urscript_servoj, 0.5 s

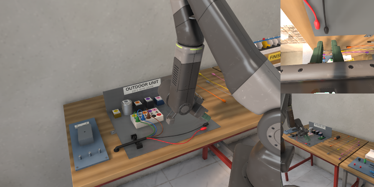R joints 15 48 123 -60 49 -12, 295 -248 832, -43 -56 -71, 80 -60 -1, 19. Torso joints 438. Base. Camera 168 496 1333, 43 -78 -46, -89 -44 -10
servoj([0.2604, 0.8313, 2.1448, -1.0462, 0.8580, -0.2087])
rq_move(212)
set_torso([0.438])
set_base([0.000, 0.000, 0.0000])

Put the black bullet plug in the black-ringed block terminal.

servoj([0.2672, 0.8702, 2.1430, -1.0879, 0.8407, -0.1539])
